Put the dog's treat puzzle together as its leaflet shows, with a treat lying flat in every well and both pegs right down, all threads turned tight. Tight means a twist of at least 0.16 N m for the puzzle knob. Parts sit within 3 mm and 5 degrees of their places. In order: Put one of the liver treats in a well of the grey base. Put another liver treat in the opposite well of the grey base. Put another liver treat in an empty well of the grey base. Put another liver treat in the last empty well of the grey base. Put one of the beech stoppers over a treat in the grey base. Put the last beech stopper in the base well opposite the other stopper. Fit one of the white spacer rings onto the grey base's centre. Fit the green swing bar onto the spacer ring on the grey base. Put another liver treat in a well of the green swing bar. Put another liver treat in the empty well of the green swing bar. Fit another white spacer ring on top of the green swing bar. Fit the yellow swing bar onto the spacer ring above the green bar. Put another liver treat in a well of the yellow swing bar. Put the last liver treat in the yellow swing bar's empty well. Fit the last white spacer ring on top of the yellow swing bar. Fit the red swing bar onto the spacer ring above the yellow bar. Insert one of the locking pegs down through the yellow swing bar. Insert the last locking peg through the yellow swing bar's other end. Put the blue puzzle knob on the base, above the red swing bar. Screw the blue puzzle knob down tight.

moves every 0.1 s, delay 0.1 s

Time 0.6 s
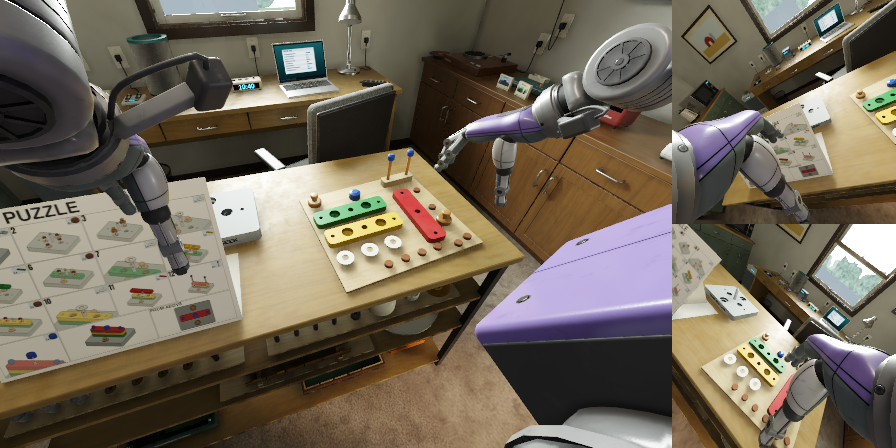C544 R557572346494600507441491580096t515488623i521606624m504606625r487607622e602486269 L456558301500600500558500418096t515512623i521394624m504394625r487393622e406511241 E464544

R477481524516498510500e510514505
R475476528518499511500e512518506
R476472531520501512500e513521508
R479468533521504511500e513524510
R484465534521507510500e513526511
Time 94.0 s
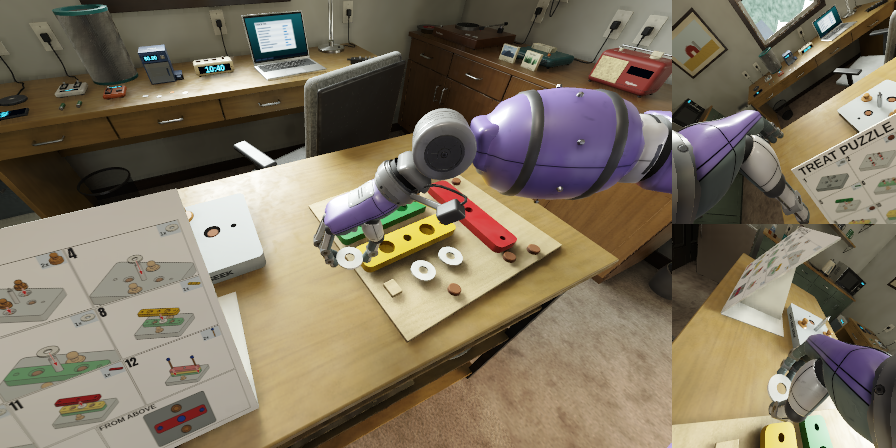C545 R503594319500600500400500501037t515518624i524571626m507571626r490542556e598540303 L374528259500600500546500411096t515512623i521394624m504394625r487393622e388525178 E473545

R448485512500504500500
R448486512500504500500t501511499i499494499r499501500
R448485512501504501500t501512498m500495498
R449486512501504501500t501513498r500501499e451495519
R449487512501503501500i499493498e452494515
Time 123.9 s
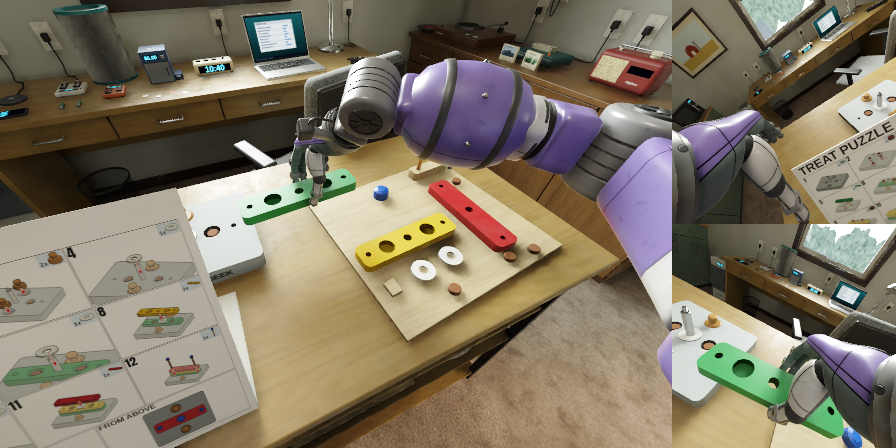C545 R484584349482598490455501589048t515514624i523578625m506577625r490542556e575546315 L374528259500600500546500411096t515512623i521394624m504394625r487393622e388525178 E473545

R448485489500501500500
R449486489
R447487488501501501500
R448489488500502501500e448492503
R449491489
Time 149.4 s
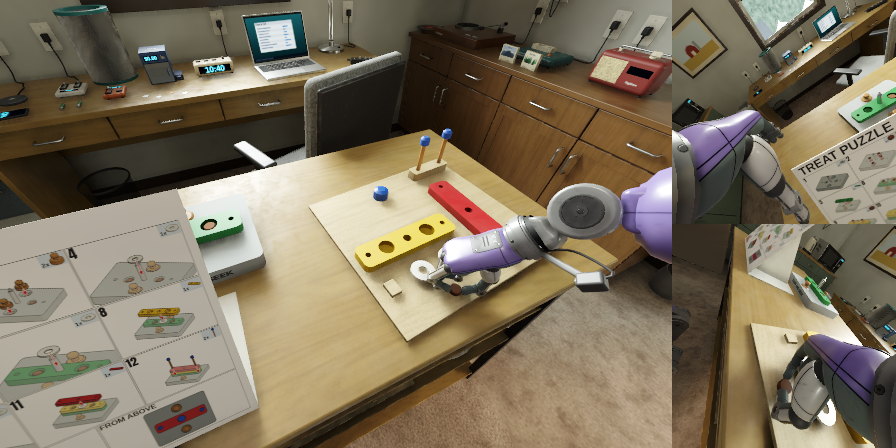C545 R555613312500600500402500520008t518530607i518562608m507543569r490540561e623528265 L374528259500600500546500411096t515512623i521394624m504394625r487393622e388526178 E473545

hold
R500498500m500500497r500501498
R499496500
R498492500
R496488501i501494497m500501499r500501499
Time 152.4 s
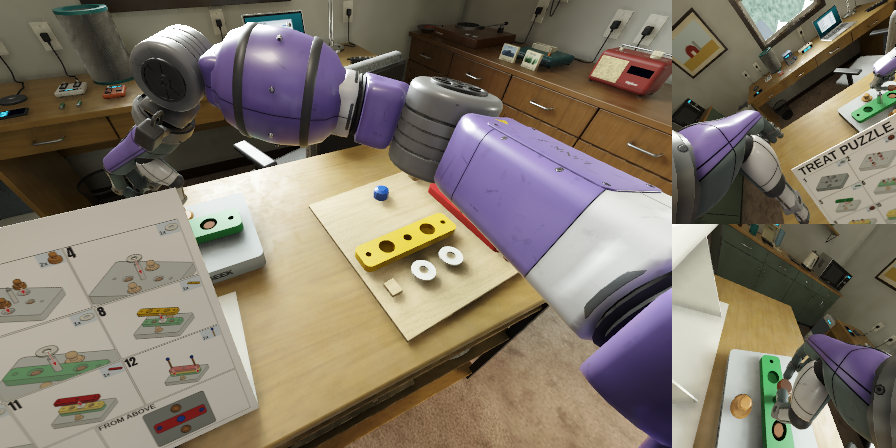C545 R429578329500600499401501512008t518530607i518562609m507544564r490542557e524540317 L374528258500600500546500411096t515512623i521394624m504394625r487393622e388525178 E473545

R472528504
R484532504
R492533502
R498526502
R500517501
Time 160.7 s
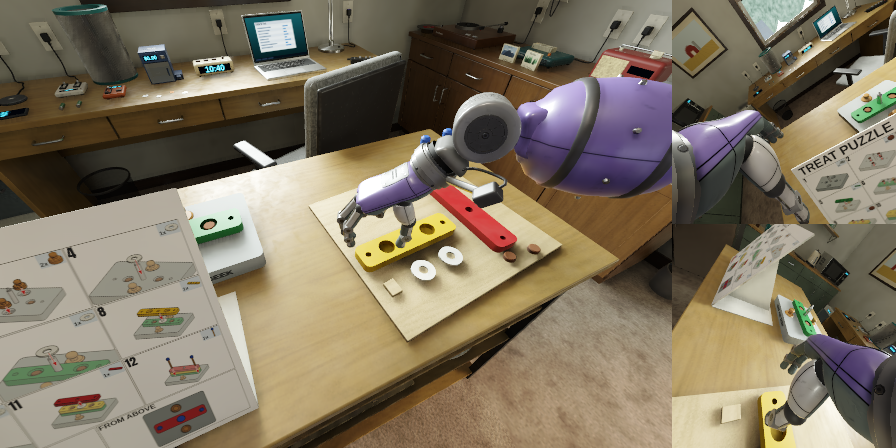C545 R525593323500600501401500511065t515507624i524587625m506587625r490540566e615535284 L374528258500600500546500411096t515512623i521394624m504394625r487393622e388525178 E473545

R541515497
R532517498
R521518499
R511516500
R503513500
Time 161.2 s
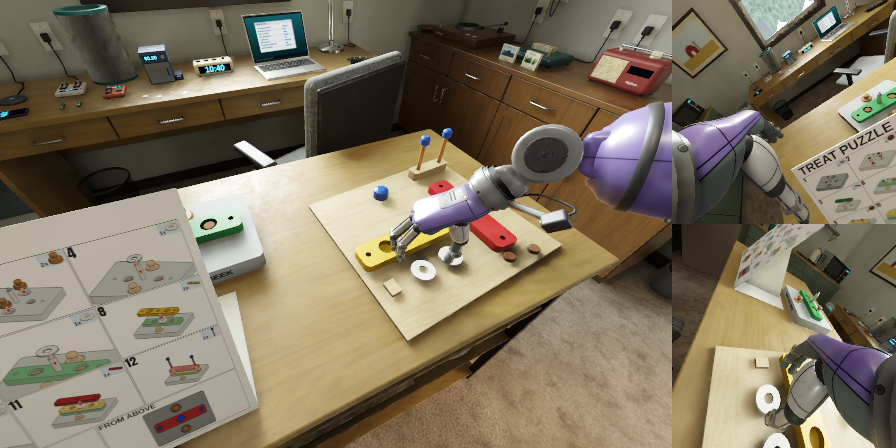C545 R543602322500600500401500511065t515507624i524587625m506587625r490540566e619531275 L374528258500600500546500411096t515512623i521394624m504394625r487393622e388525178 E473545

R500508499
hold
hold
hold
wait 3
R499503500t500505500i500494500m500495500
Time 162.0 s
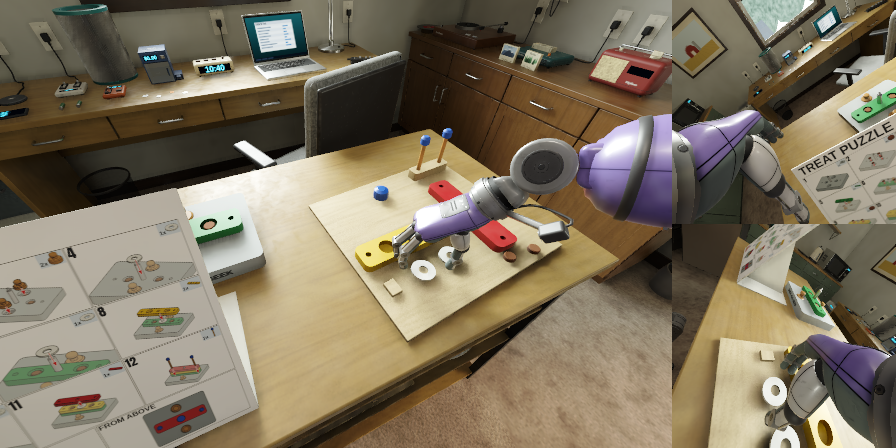C545 R543604322500600500401500511065t515507624i524587625m506587625r490540566e619531276 L374528259500600500546500411096t515512623i521394624m504394625r487393622e388525178 E473545

R499507499
R499509499i500494500m500495500
R499510500t500504500i500495500m500495500
R500508500t499504500i500495500m500495500
R500506500t499504500i500495500m500495500
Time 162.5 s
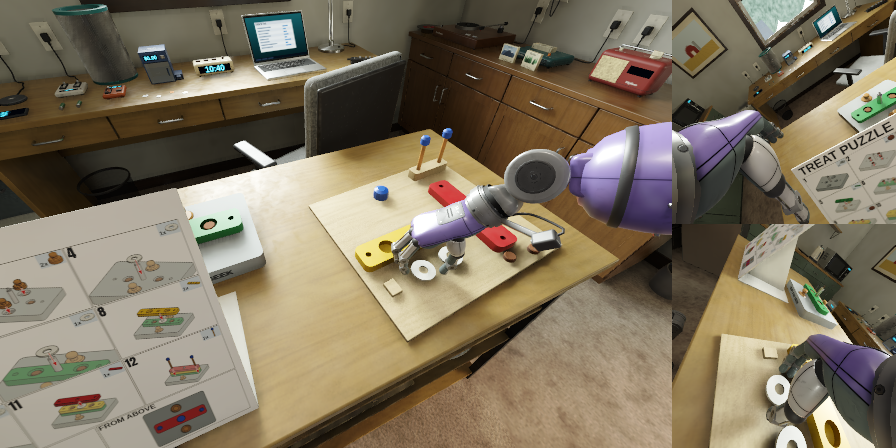C545 R543608321500600500401500511050t515513624i524578625m506579625r490540566e619532277 L374528259500600500546500411096t515512623i521394624m504394625r487393622e388525178 E473545

R500503500t500504500i500495500m500495500
Rt500504500i500495500m500495500
Rt500504500i500496500m500495500
Rt500505500i500496500m500495500
Rt500505500i500496500m500495500
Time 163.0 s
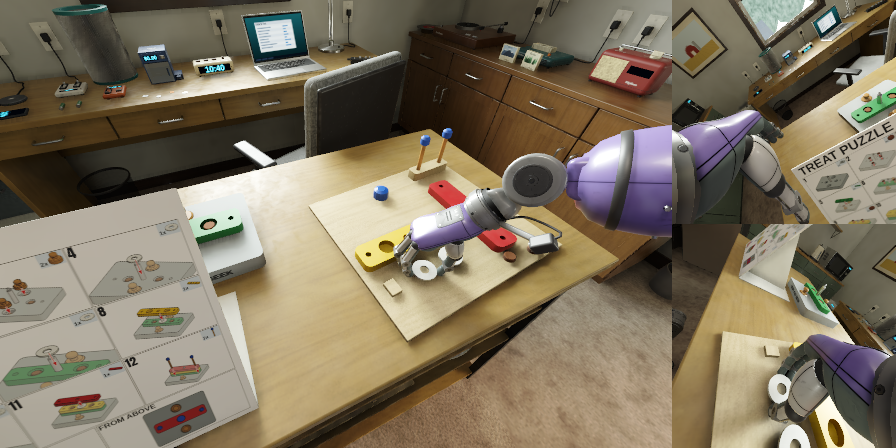C545 R543609321500600500401500511040t515516625i524571625m506572625r490540566e618532278 L374528259500600500546500411096t515512623i521394624m504394625r487393622e388525178 E473545

Rt500501500i500496500m500495500
Rt500505500i500499500m500499500
Rt501510499i500498500m500498499r500501498
Rt501515498i499497499m500496498r500500497
Rt501514498i499496499r500500497
Rt501514498i499493499m500492498r500500497
R500498500r500500497
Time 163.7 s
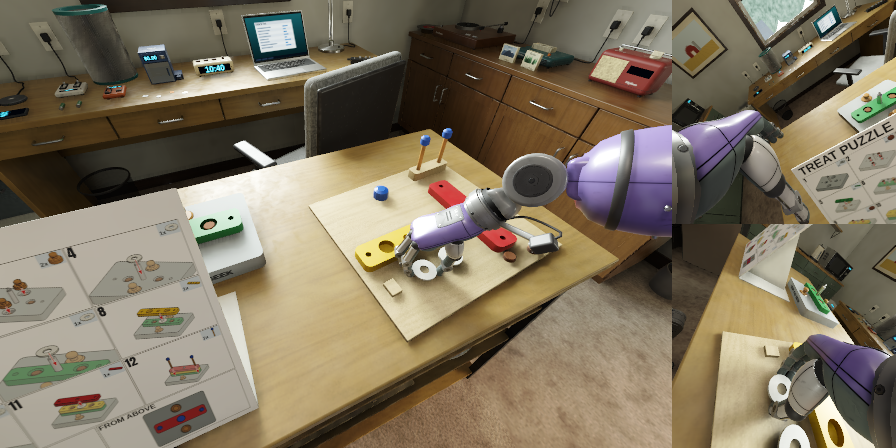C545 R543609321500600500401500511037t515518625i523570625m506571625r490540562e618532278 L374528259500600500546500411096t515512623i521394624m504394625r487393622e388525178 E473545

R500495500r500500497
R499492500
R496488500m500493498r500501497
R486484502
R475482503
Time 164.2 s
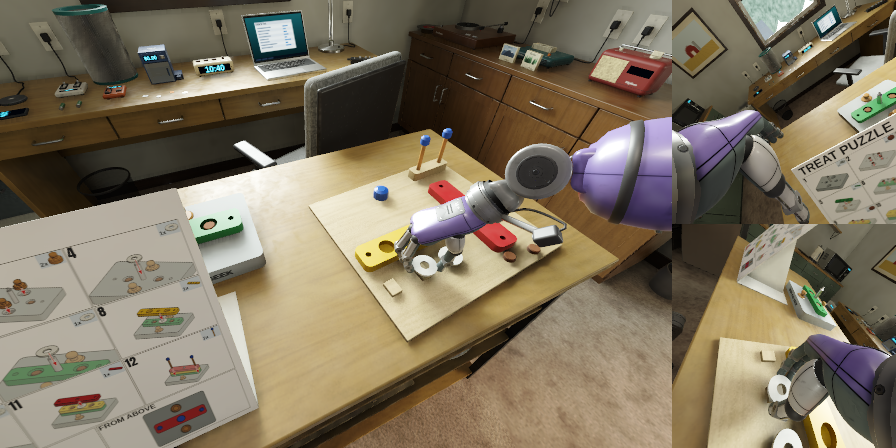C545 R538603322500600500401500511037t515518625i524570626m506570626r490541557e618532278 L374528259500600500546500411096t515512623i521394624m504394625r487393622e388525178 E473545

R463481505500501500500r500501499
R455482506
R450482506500501500500
R448484507500501500500r500501499e469515538
R447485507500501500500e465511538
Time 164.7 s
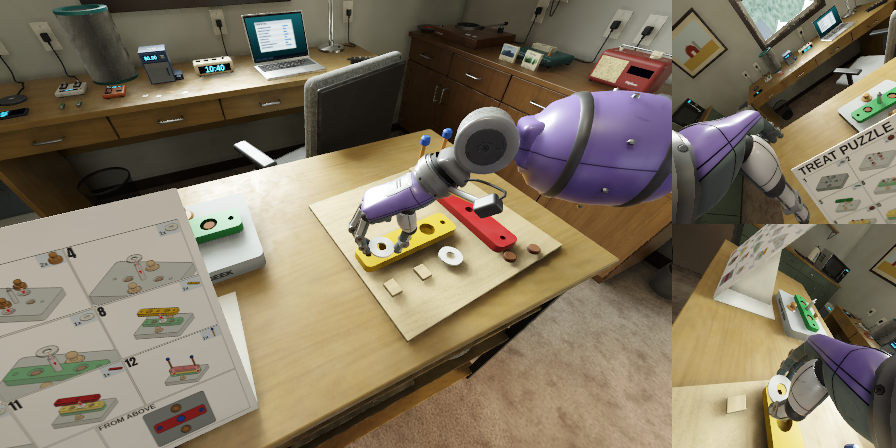C545 R516594325500600500401500513037t515518625i524570626m506570626r490542556e607540294 L374528259500600500546500411096t515512623i521394624m504394625r487393622e388525178 E473545

R447485507500501500500
R447487507500502501500
R448487507
R448488507
R447488507501501500500e451500524
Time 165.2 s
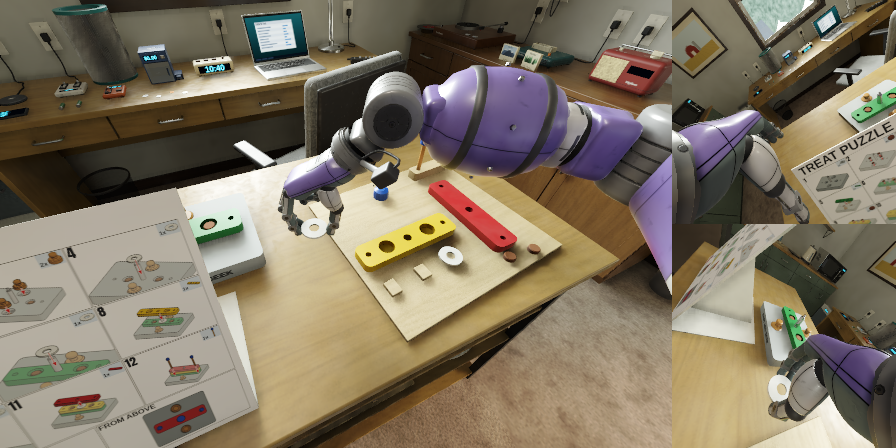C545 R487587329500600499401500515037t515518625i524570626m506570626r490543556e584545312 L374528258500600500546500411096t515512623i521394624m504394625r487393622e388525178 E473545

R446488507e449497521
R447489507500501500500e447496517
R446490507500502500500
R447490506
R448492506501501501500
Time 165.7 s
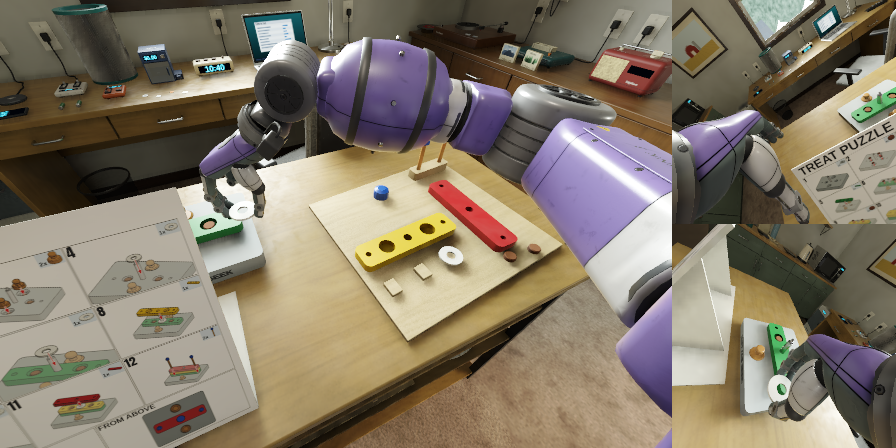C545 R458581333501600499402501517037t515518625i524570626m506570626r490543556e555543320 L374528258500600500546500411096t515512623i521394624m504394625r487393622e388525178 E473545

R447493507501501501500
R451495507
R455498506501501501500
R464503505
R475508504501501501500e475498494
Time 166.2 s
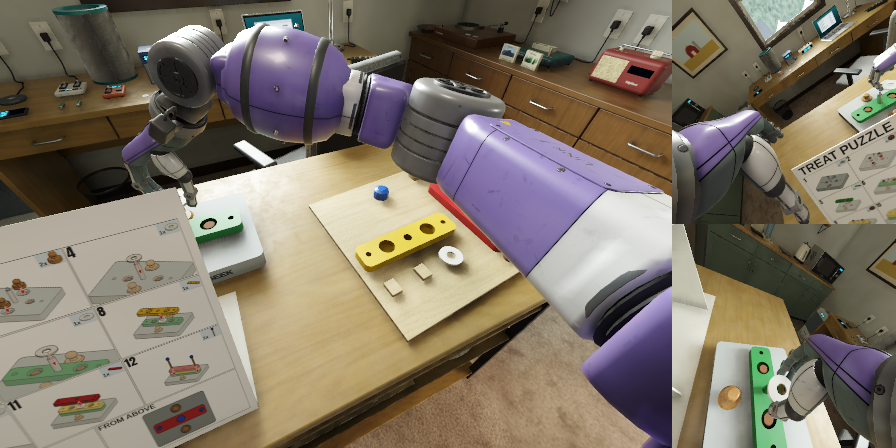C545 R433579336501600500402501519037t515518625i524570626m506570626r490543556e528541318 L374528258500600500546500411096t515512623i521394624m504394625r487393622e388525178 E473545

R488511503
R496511502
R500508501
hold
hold
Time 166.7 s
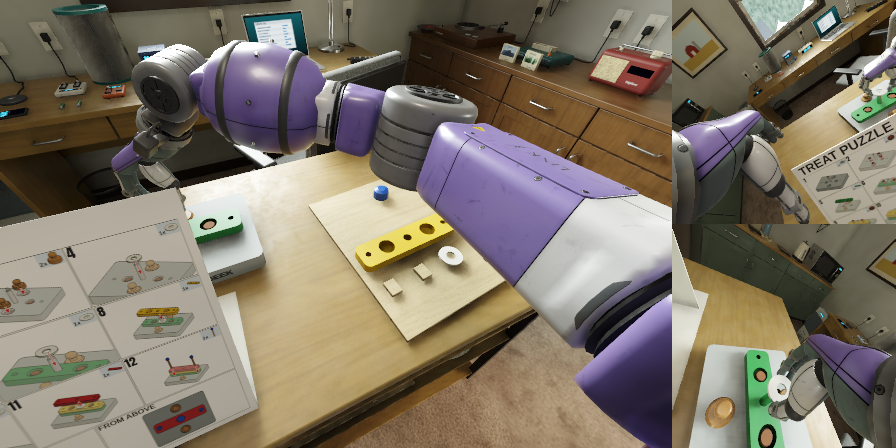C545 R429583337500600500402500520037t515518625i524570626m506570626r490543556e525542317 L374528258500600500546500411096t515512623i521394624m504394625r487393622e388525178 E473545

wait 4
R500502500
R501504499
R501505499
R501505500
R501505500
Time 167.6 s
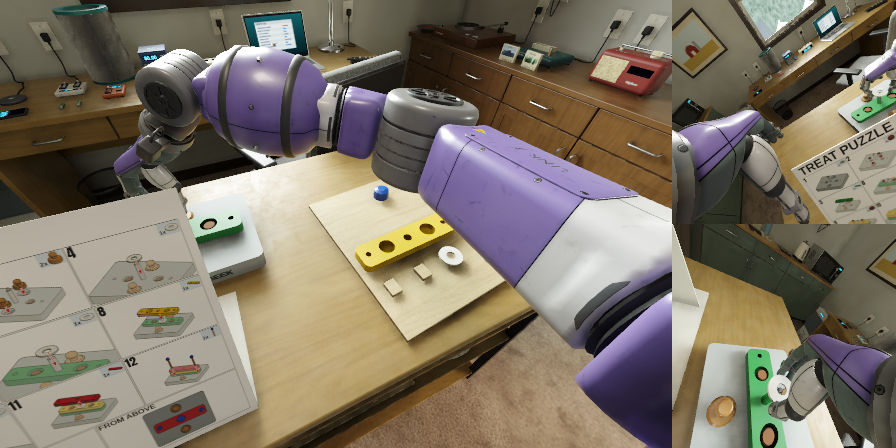C545 R430585336500600500402500519037t515518625i524570626m506570626r490543556e526544317 L374528258500600500546500411096t515512623i521394624m504394625r487393622e388525178 E473545

R500504500
R500503500
R500503500
R500503500
R500502500
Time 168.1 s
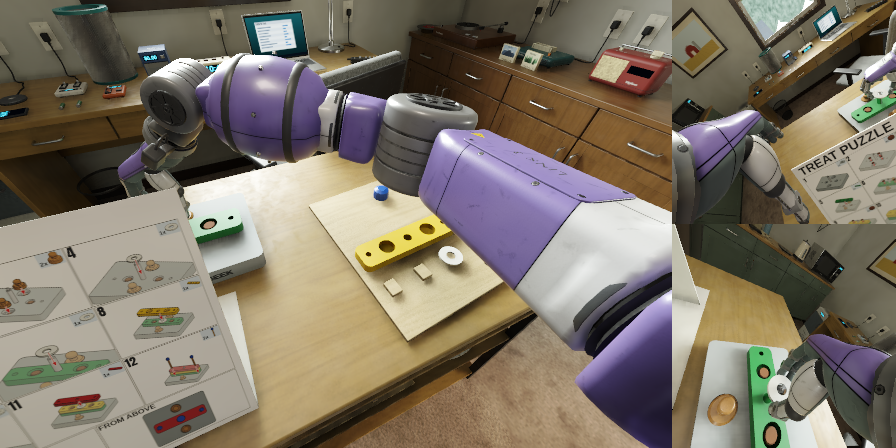C545 R430587336500600500402500519037t515518625i524570626m506570626r490543556e526545317 L374528258500600500546500411096t515512623i521394624m504394625r487393622e388525178 E473545

R500502500
R500502500
R500502500
hold
R500500500
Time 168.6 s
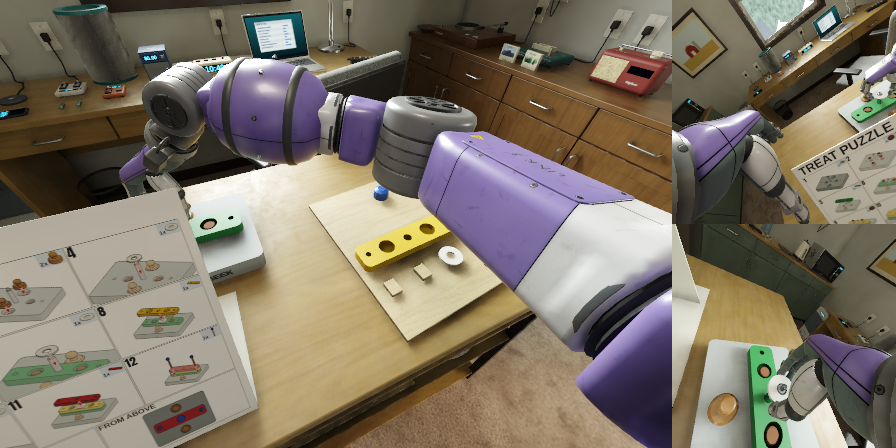C545 R430588336500600500402500520037t515518625i524570626m506570625r490543556e526545317 L374528258500600500546500411096t515512623i521394624m504394625r487393622e388525178 E473545

hold
hold
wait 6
R500501500
R500502500
R500503500
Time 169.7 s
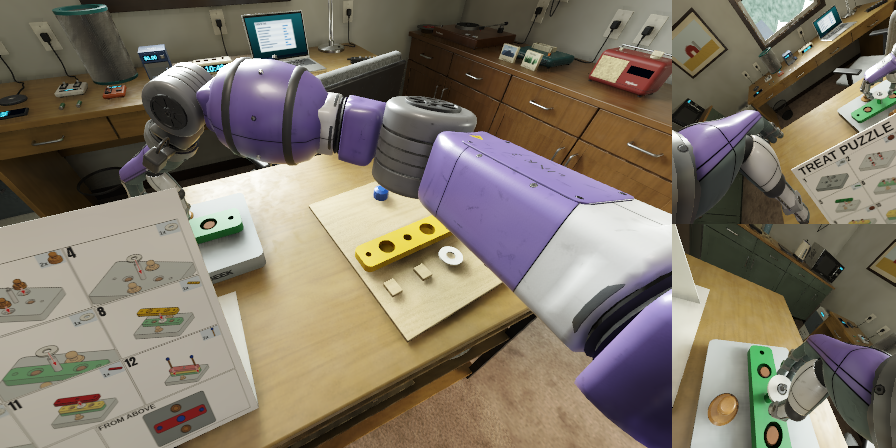C545 R430588336500600500402500520037t515518625i524570626m506570625r490543556e526545317 L374528258500600500546500411096t515512623i521394624m504394625r487393622e388525178 E473545

R500503500
R500503500t501512498i500494499m500494499
R500499500t500509498i500496499m500496499
R499498500i500496499m500496500
Rt500506499i500496500m500497500
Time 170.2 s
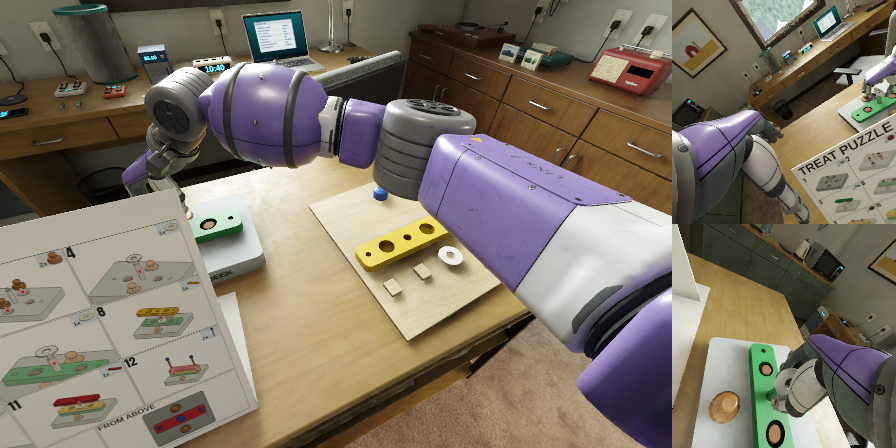C545 R430589336500600500402500519014t516532623i523561624m506561623r490543556e526545317 L374528258500600500546500411096t515512623i521394624m504394625r487393622e388525178 E473545

Ri500497500m500497500
Rt500506499i500497500m500497500
Rt500507498i500497499m500496499
Rt500505499i500498500m500498500
Rt500501500i499500500m500500499
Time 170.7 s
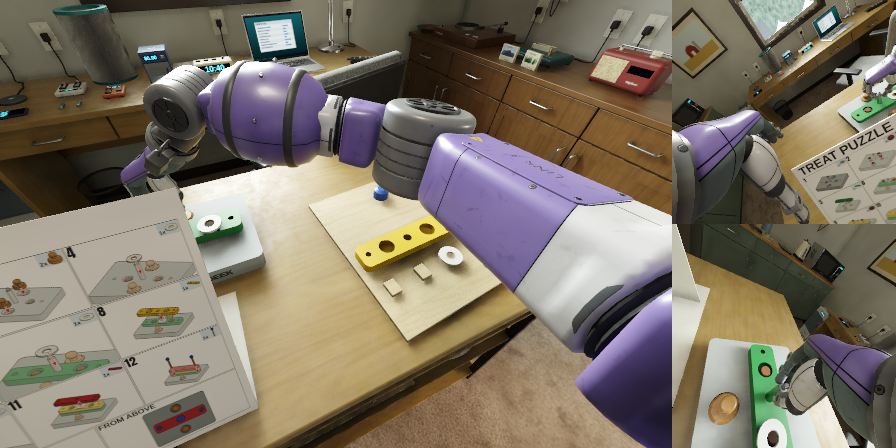C545 R430589336500600500402500520009t516533623i523557624m506558624r490543556e526545317 L374528258500600500546500411096t515512623i521394624m504394625r487393622e388525178 E473545

Rt500499500i500502500m500501500
Rt500499500i500503500m500502500
Rt500498500i500503500m500503500
Rt500498500i500503500m500504500
Rt500493500i500508500m500508500r500499502
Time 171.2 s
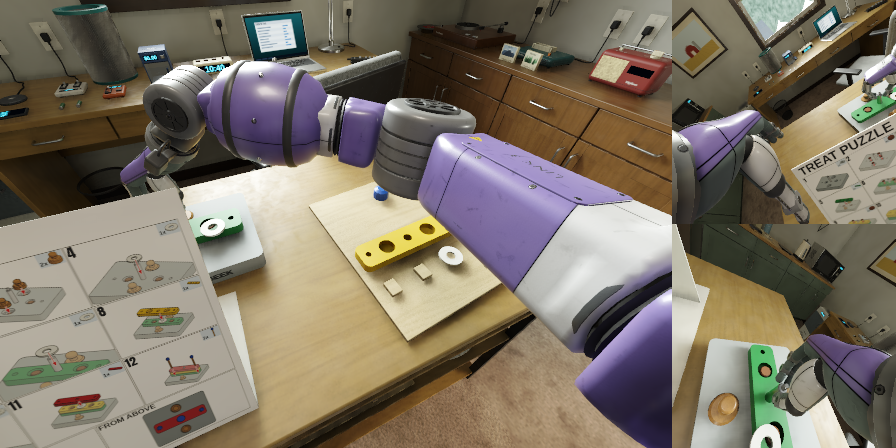C545 R430589336500600500402500520017t516530623i523561624m506562624r490543556e526545317 L374528258500600500546500411096t515512623i521394624m504394625r487393622e388525178 E473545

Rt500487501i501514501m500514501r500499505
Rt499482501i501519501m500518501r500497506
Ri500515501m500514501r500498506
Rr500499505
Ri500503500m500503500
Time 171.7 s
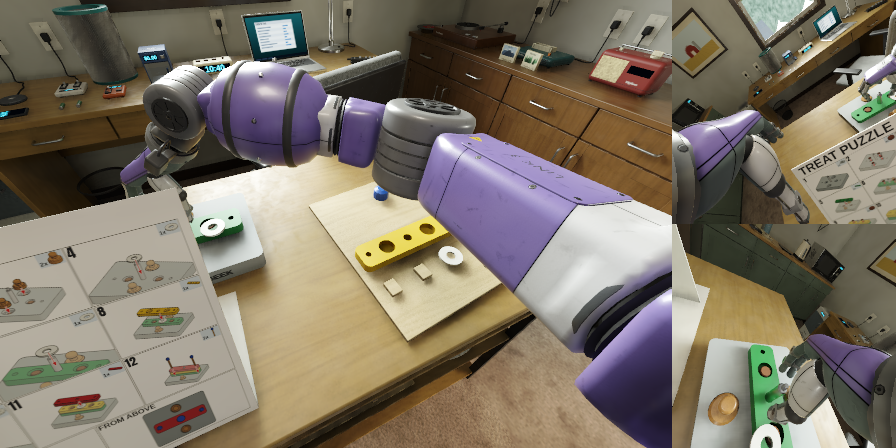C545 R430589336500600500402500519055t515512625i523582626m507582625r490540564e526545317 L374528258500600500546500411096t515512623i521394624m504394625r487393622e388525178 E473545

Rr500500502
Rr500500501
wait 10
R500495501498500500500
R500489501496501500500
R502483501495501501500
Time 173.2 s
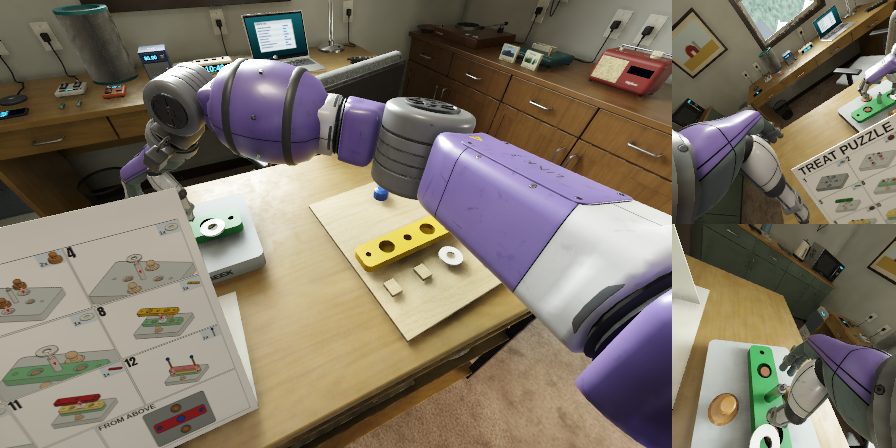C545 R430586336500600496402500520057t515511624i524583625m507583625r490540566e526545317 L374528258500600500546500411096t515512623i521394624m504394625r487393622e388525178 E473545

R505480501494501502500
R513484503492502502500
R521490504491502501500
R527497504491502501500
R527499504492502502500
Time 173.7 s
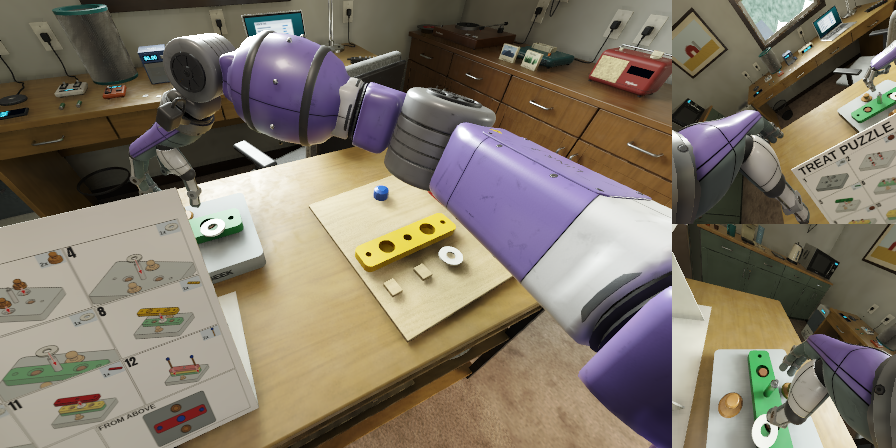C545 R438579337496599484403500523057t515511624i524583625m507583625r490540566e533544319 L374528258500600500546500411096t515512623i521394624m504394625r487393622e388525178 E473545

R522500503493502502500
R515500502495501501500
R507500501
hold
hold
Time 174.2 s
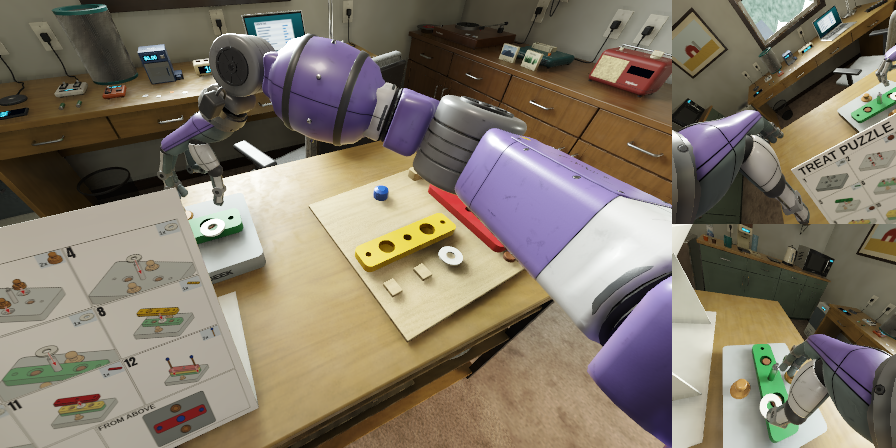C545 R445579338494597477403500525057t515511624i524583625m507583625r490540566e540546319 L374528258500600500546500411096t515512623i521394624m504394625r487393622e388525178 E473545

hold
Rt500499500i499501500
Rt500495501i498507501m499490497
Rt500487501i495515501m498471481
Rt500481499i494516499m499464462
Rt501483498i494514497m501474459
hold
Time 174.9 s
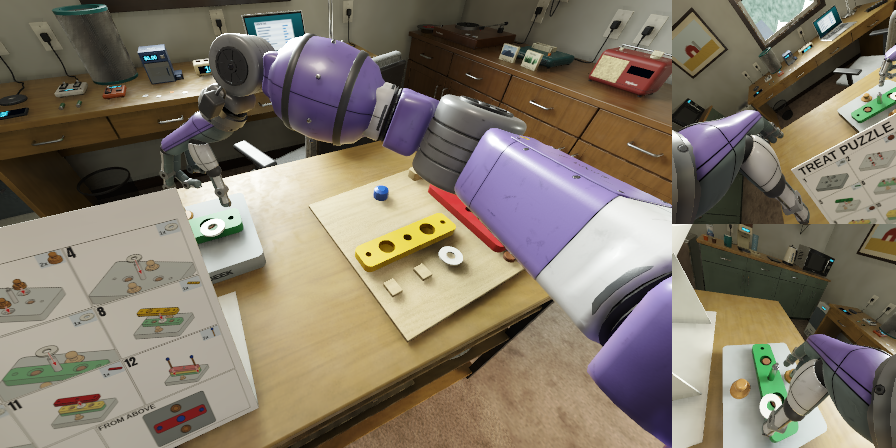C545 R445579338494597477403500525068t515490624i516603625m506544584r490540566e540546319 L374528258500600500546500411096t515512623i521394624m504394625r487393622e388525178 E473545

Rt500496499
Rm500499494
Rm500500496
Rt500502501i499493502
R500501499t500507501i499487501
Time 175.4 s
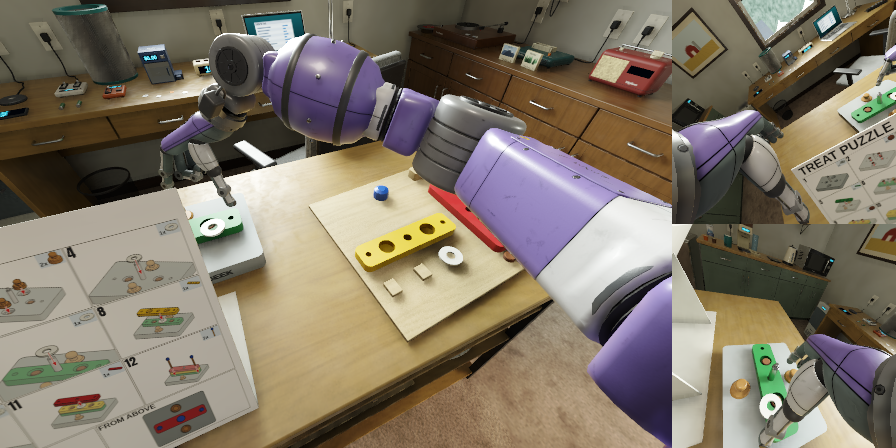C545 R445579338494597477403500525070t515488623i515604624m506543575r490540566e540546319 L374528258500600500546500411096t515512623i521394624m504394625r487393622e388525178 E473545

Rt500512501i500484497m500500499
R500502500t500514501i500488494
R500502500i500490487
R500503500t500504499i500494491
R500505500t500500497i500496492
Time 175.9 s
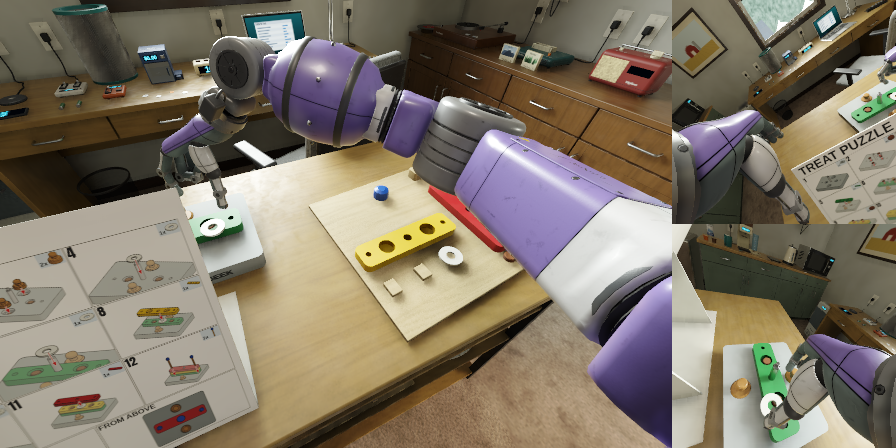C545 R445581338494597477403500525043t515504625i515581613m506543574r490540566e540547319 L374528258500600500546500411096t515512623i521394624m504394625r487393622e388525178 E473545

R500507500t500505493i501497494
R500509500t501510485e502501500
R500510500t501511490i500499500
R500511500t499503501i500496499m500500498r500500499
R500511500t499498500i500500499m500501500r500500501
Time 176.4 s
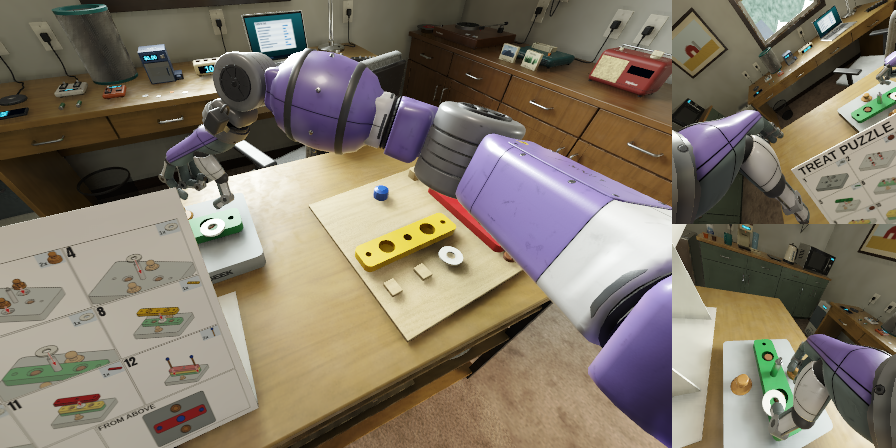C545 R445585338494597477403500525031t516515614i516578609m506543574r490540566e540548319 L374528258500600500546500411096t515512623i521394624m504394625r487393622e388525178 E473545

R500511500t499500496i500501500m500500501
R500512500t500503494i500499499m501500500r500500499
R500511500t500501495i500501500m500500501r500501500
R500511500t500499500i500499499m500499500
R500511500t501500497i500502500m500500501r500500501
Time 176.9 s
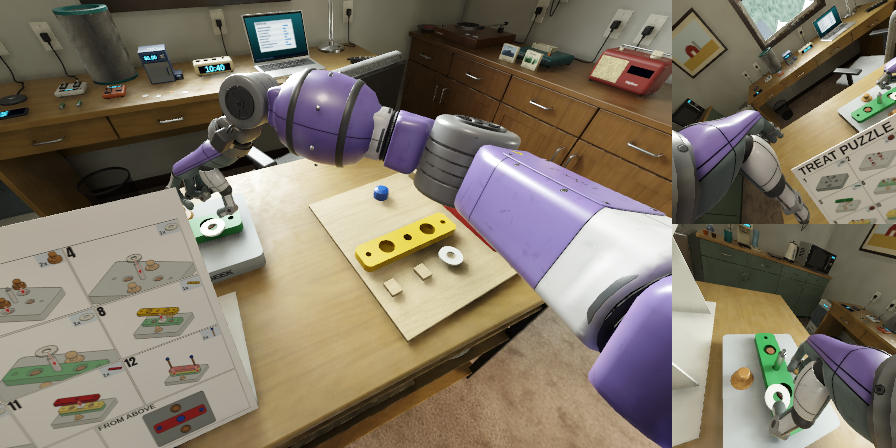C545 R445592338494597477403500525031t515514610i516577607m506543574r490541566e540552318 L374528258500600500546500411096t515512623i521394624m504394625r487393622e388525178 E473545

R500509500t500501497
R500508500
R500507500
R500506500
hold
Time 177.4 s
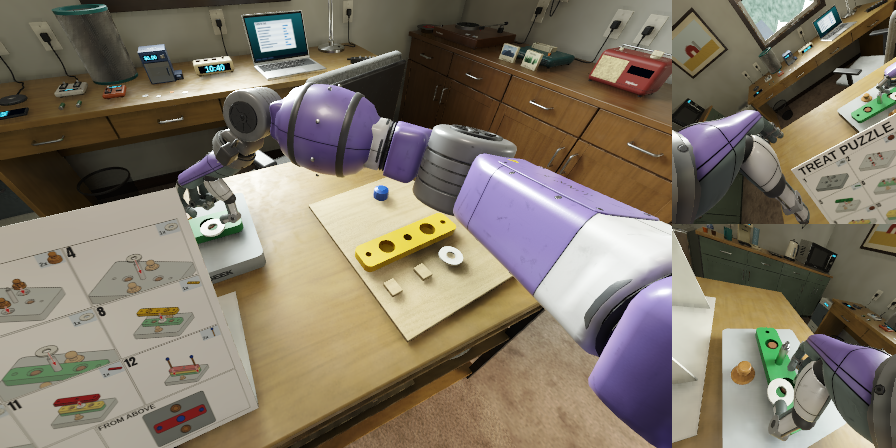C545 R445596338494597477403500525030t516516607i516579607m506544575r490540566e540554318 L374528258500600500546500411096t515512623i521394624m504394625r487393622e388525178 E473545

hold
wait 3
R499503500
R499507500
R499509499
R499509499
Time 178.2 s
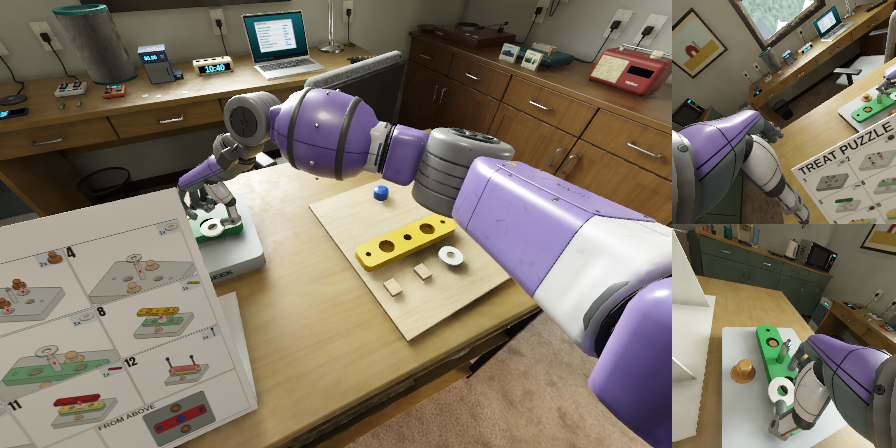C545 R445598338494597477403500525030t516516607i516579607m506544575r490540566e540555318 L374528258500600500546500411096t515512623i521394624m504394625r487393622e388525178 E473545

R499508500
R500507500
hold
hold
hold
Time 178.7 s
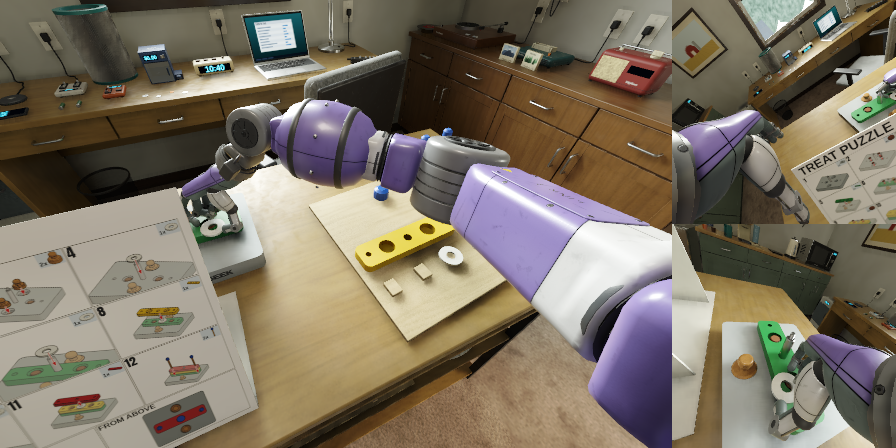C545 R444601338494597477403500525030t516516607i516579607m506544575r490540566e540556317 L374528258500600500546500411096t515512623i521394624m504394625r487393622e388525178 E473545

hold
R500501500
hold
R500501500
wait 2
Rt501505499i500495500
hold
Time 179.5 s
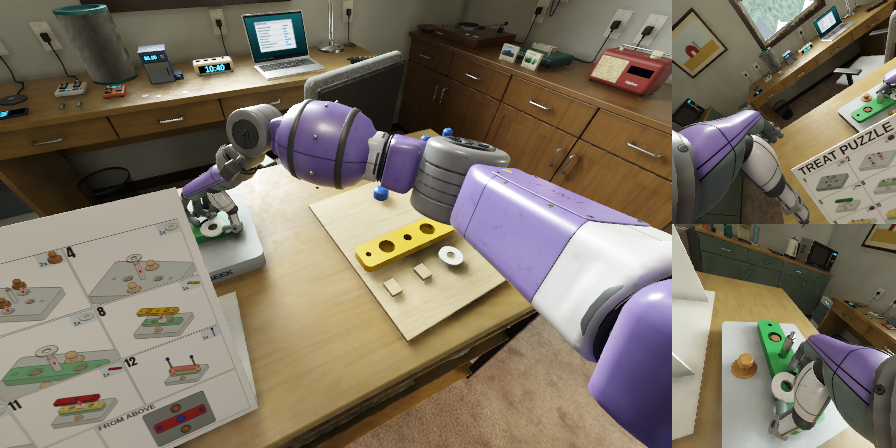C545 R444601338494597477403500525026t516518606i516576607m506544575r490540566e540557317 L374528258500600500546500411096t515512623i521394624m504394625r487393622e388525178 E473545

Rt501505500i501495500
Rt501503500i501495500
Rt500499500i500499500
R500501500t500501499i500498499m500500498r500500498
Rt499502499i500497499m500500497r500500497
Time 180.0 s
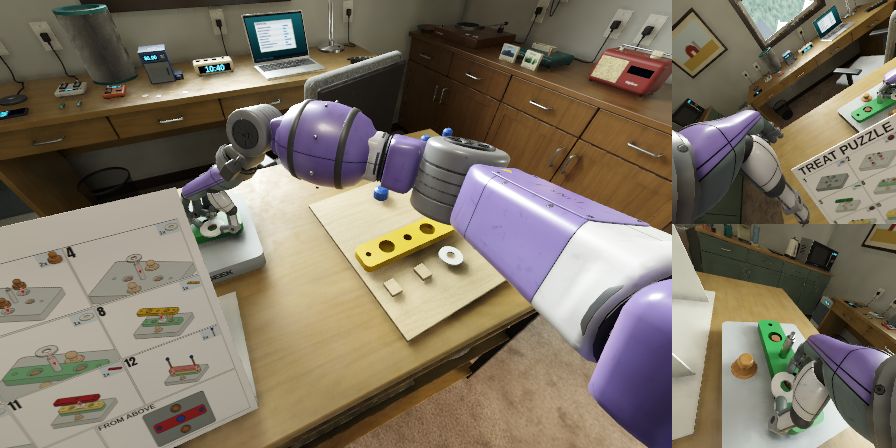C545 R444601338494597477403500525023t517520606i517573607m506544574r490540565e540557317 L374528258500600500546500411096t515512623i521394624m504394625r487393622e388525178 E473545

Rt500504499i501496499m500500497r500500497
Rt500504499m500500497r500500497
R500501500m500500497r500500497
Rm500500497r500500497
Rm500500497r500500497
hold
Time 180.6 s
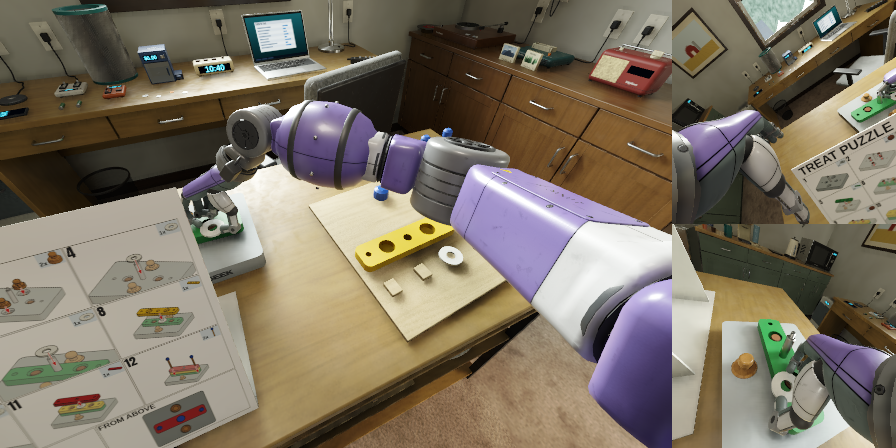C545 R444601338494597477403500525023t517520606i517573607m507544569r490540560e540557317 L374528258500600500546500411096t515512623i521394624m504394625r487393622e388525178 E473545

R500501500m500500497r500501498
hold
hold
Rm500501499r500501499
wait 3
R500499500
R500497500
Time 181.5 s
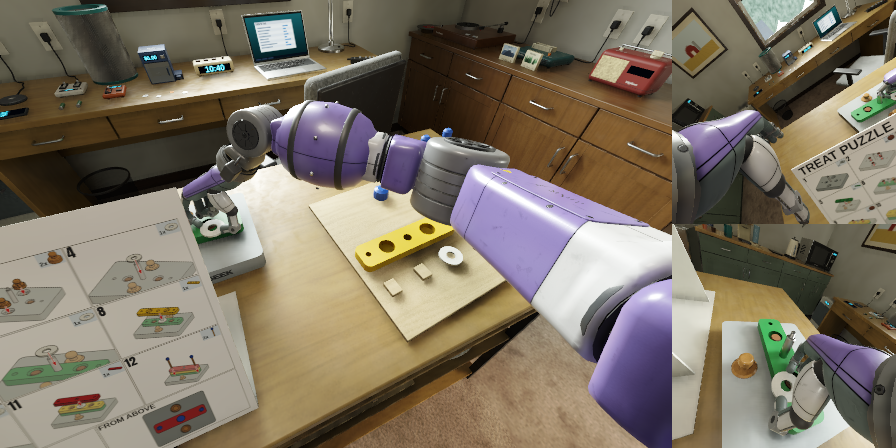C545 R444601338494597477403500525024t517520606i517573607m507545565r490542557e540557317 L374528258500600500546500411096t515512623i521394624m504394625r487393622e388525178 E473545

R500494501
R500492501
R500491500
R499491499
R499489500
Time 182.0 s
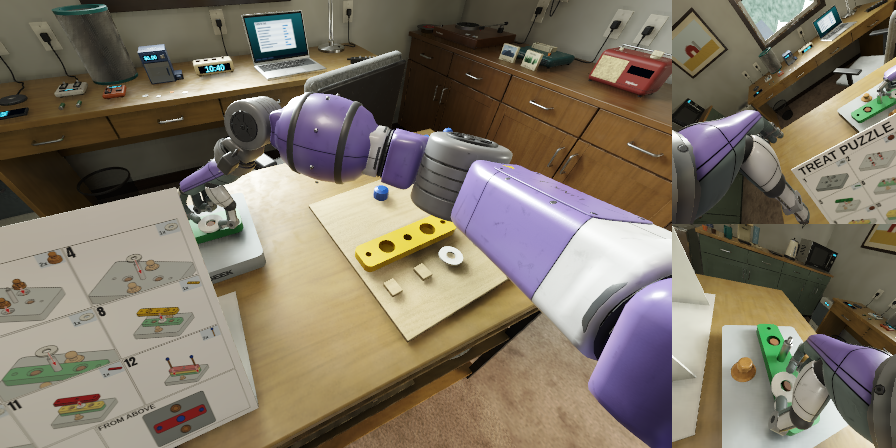C545 R444597338494597477403500525023t517520606i517573608m507545565r490542557e540555318 L374528258500600500546500411096t515512623i521394624m504394625r487393622e388525178 E473545

R500486500
R500479500
R498475500
R491481499
R483488498
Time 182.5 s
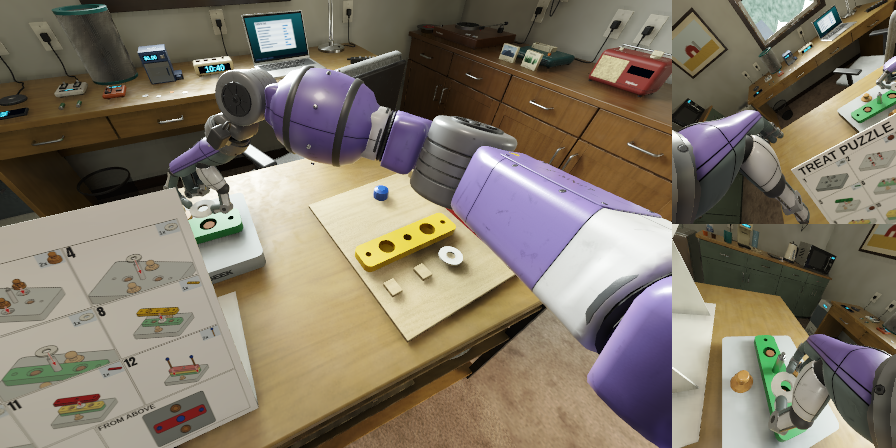C545 R443587338494597477403500525023t517520606i517573608m507545565r490542557e538550319 L374528258500600500546500411096t515512623i521394624m504394625r487393622e388525178 E473545

R474496497
R470500496
R476502497
R484501498
R492500499
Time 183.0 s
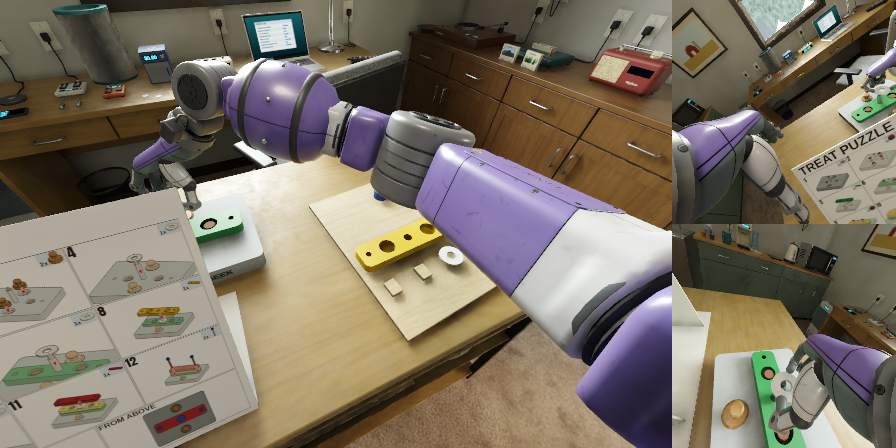C545 R431586336495597476403501525023t517520606i517573608m507545565r490542557e525549316 L374528258500600500546500411096t515512623i521394624m504394625r487393622e388525178 E473545

hold
hold
hold
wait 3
R500502500
R500504500
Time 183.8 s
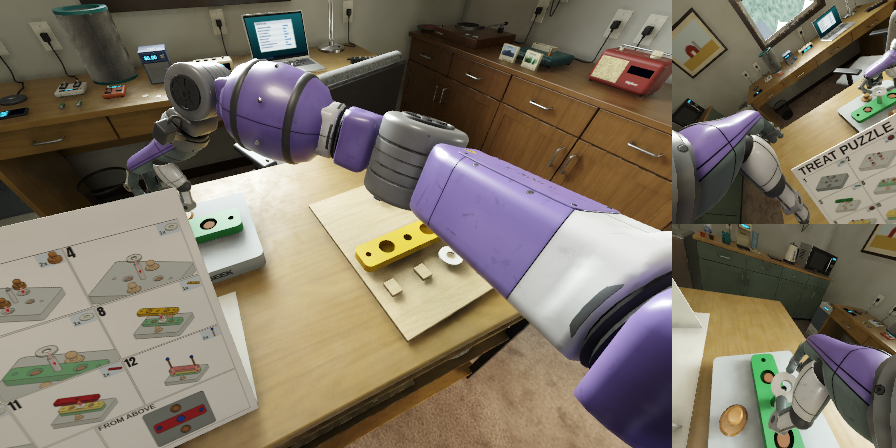C545 R430587336494597477403500525023t517520606i517573608m507545565r490542557e525549316 L374528258500600500546500411096t515512623i521394624m504394625r487393622e388525178 E473545

R500505500
R500506500e502500500
R500506500
R500504501
R500504500
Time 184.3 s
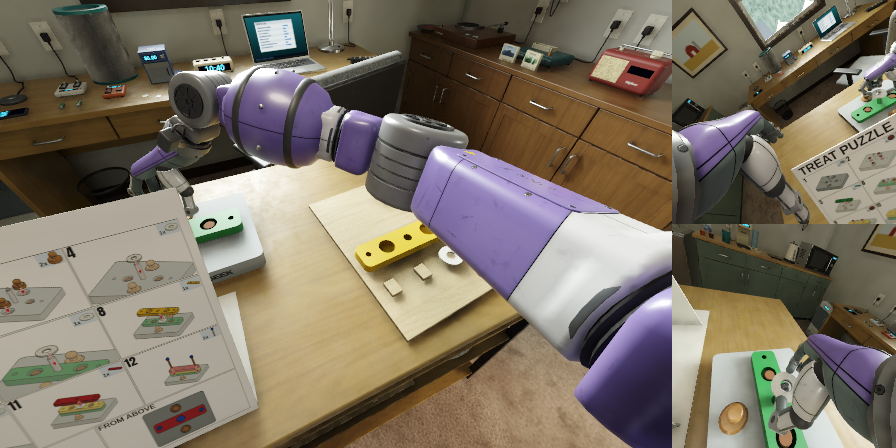C545 R430589336494597477403500525023t517520606i517573608m507545565r490542557e525549316 L374528258500600500546500411096t515512623i521394624m504394625r487393622e388525178 E473545

hold
R500502500
R500500500
hold
hold
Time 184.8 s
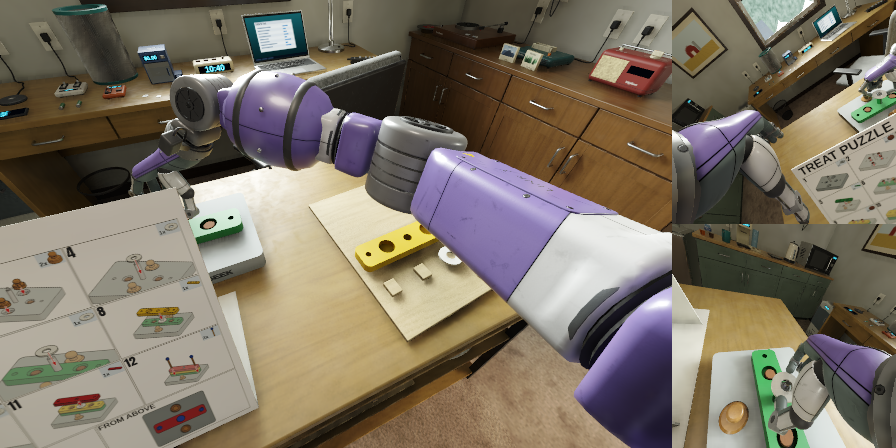C545 R430590336494597477403500525023t517520606i517573608m507545565r490542557e525550316 L374528258500600500546500411096t515512623i521394624m504394625r487393622e388525178 E473545

hold
hold
hold
R500498500
R500495500
R500493500
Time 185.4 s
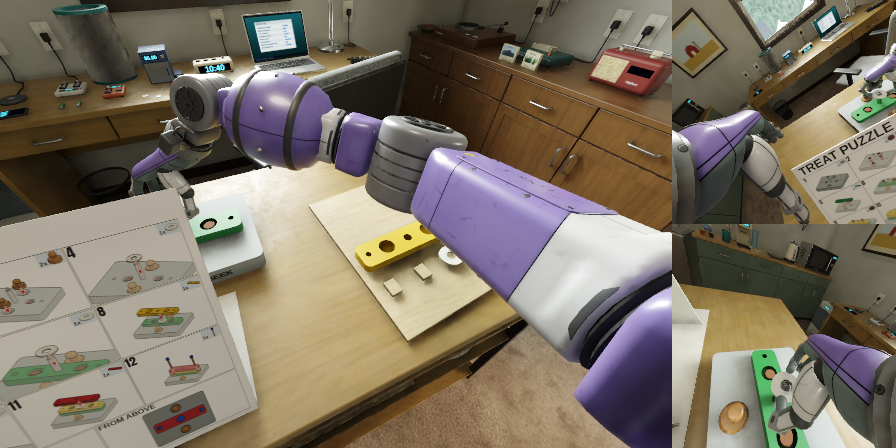C545 R430589336494597477403500525023t517520606i517573608m507545565r490542557e525549316 L374528258500600500546500411096t515512623i521394624m504394625r487393622e388525178 E473545

R500492500
R500492500
R500491500
R500490500
R503490500501499500500
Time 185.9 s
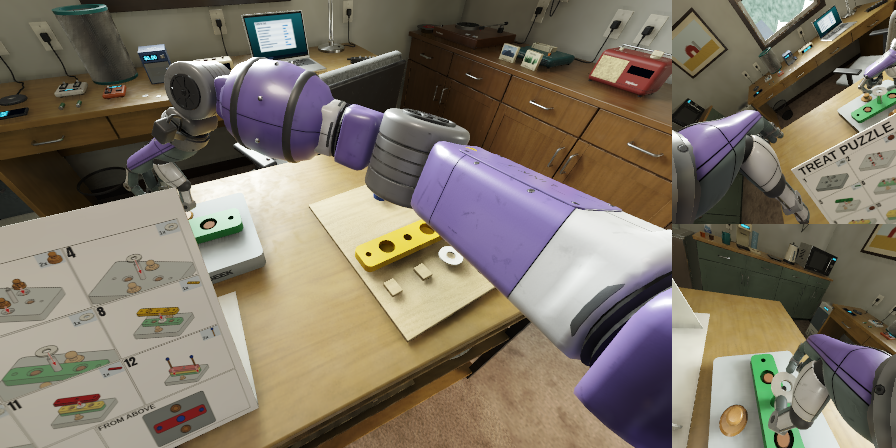C545 R430584336494597477403500525023t517520606i517573608m507545565r490542557e525547316 L374528258500600500546500411096t515512623i521394624m504394625r487393622e388525178 E473545

R511490498503497499500
R520490496505495499500
R531493494507493499500
R541498493509491498500
R547502492510489498500
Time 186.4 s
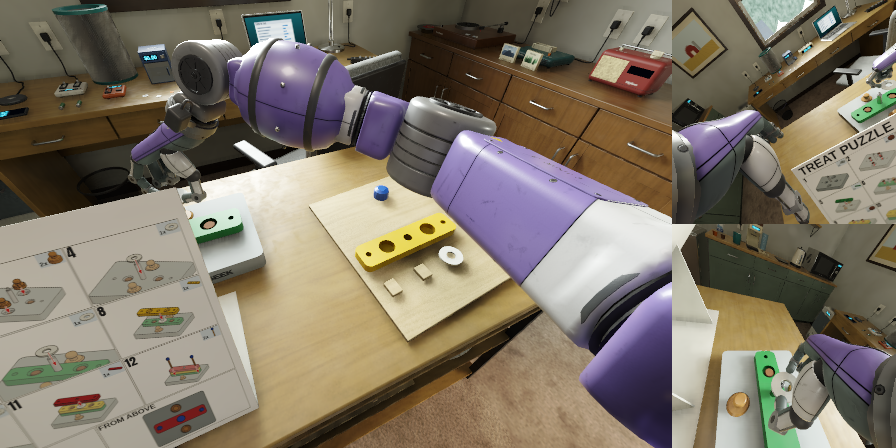C545 R441580334497599486401500516023t517520606i517573608m507545565r490542557e539546319 L374528258500600500546500411096t515512623i521394624m504394625r487393622e388525178 E473545

R549505491510488499500e551502502
R551507490510489499500e552500499
R552508490511489499500
R551509490511488500500
R552510491511488501500
